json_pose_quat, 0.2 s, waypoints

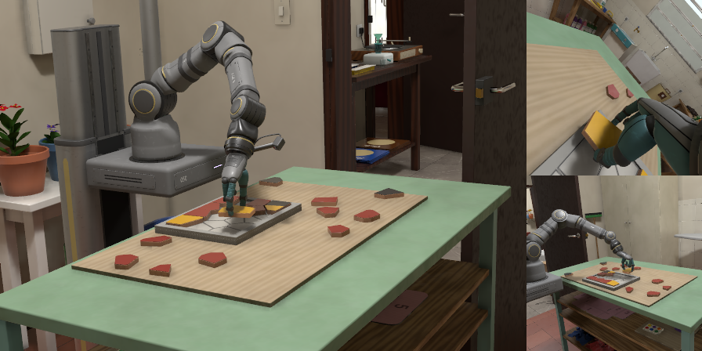R 500 -290 72, 1 0 -100, 11 -99 0, 29, tips 13 10 105, 13 65 105, 6 38 53. Base. Camera 1457 -1722 552, -51 83 -23, 86 52 -4
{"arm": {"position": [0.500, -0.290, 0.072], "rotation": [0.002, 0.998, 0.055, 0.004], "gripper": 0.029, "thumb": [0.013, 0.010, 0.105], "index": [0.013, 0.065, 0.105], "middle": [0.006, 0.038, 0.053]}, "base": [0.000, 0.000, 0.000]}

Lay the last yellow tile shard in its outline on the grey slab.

{"arm": {"position": [0.483, -0.308, 0.054], "rotation": [0.010, 0.997, -0.078, 0.001], "gripper": 0.014, "thumb": [0.013, 0.022, 0.103], "index": [0.014, 0.054, 0.103], "middle": [0.006, 0.037, 0.053]}}
